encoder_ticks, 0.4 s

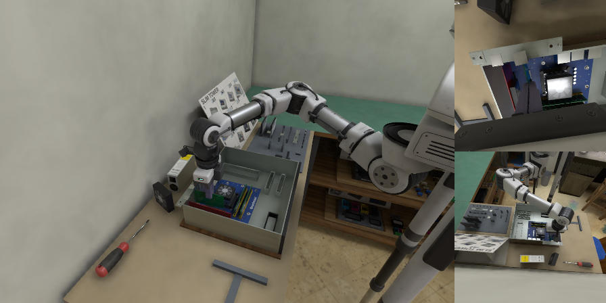R joints 15 104 -90 101 -76 87 59, 649 296 83, -1 0 -100, 44 -90 0, 0. Torso joints 556. Base. Camera 228 666 623, 56 -61 -56, -73 -68 0
2224,3232,1021,3197,1184,3041,2720,0,556,0,0,2048

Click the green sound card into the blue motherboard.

2222,3232,1015,3195,1184,3034,2766,0,556,0,0,2048
